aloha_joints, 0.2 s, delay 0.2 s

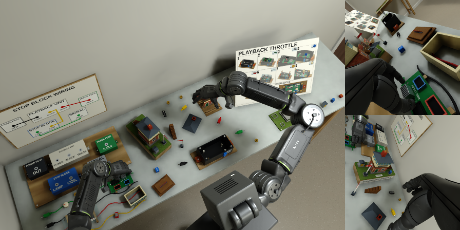R joints 134 77 -116 112 105 -65 -1, 473 -300 1111, 0 0 -100, 82 57 0, 81, tips 13 -10 103, 18 89 104, 3 90 105, -11 90 102, -24 88 86. L joints 83 42 -99 85 122 -59 -71, 510 125 881, -1 0 -100, 19 98 0, 22, tips 12 -15 105, 13 -63 105, 5 -36 63, -8 -34 56, -18 -33 50. Torso joints 704. Base. Camera 36 261 2256, 37 -32 -87, -63 -78 2
[1.454, 0.731, -1.730, 1.483, 2.135, -1.034, -1.244, 0.27, 0.012, -0.015, 0.105, 0.013, -0.063, 0.105, 0.005, -0.036, 0.063, -0.008, -0.034, 0.056, -0.018, -0.033, 0.050, 2.337, 1.342, -2.029, 1.955, 1.838, -1.129, -0.011, 1.00, 0.013, -0.010, 0.103, 0.018, 0.089, 0.104, 0.003, 0.090, 0.105, -0.011, 0.090, 0.102, -0.024, 0.088, 0.086, 0.704, 0.000, 0.000, 0.000]

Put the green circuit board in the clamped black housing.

[1.451, 0.730, -1.729, 1.481, 2.134, -1.033, -1.246, 0.18, 0.012, -0.021, 0.105, 0.013, -0.059, 0.105, 0.006, -0.036, 0.063, -0.008, -0.034, 0.056, -0.017, -0.033, 0.050, 2.336, 1.342, -2.029, 1.955, 1.838, -1.129, -0.011, 1.00, 0.013, -0.010, 0.103, 0.018, 0.089, 0.104, 0.003, 0.090, 0.105, -0.011, 0.090, 0.102, -0.024, 0.088, 0.086, 0.704, 0.000, 0.000, 0.000]
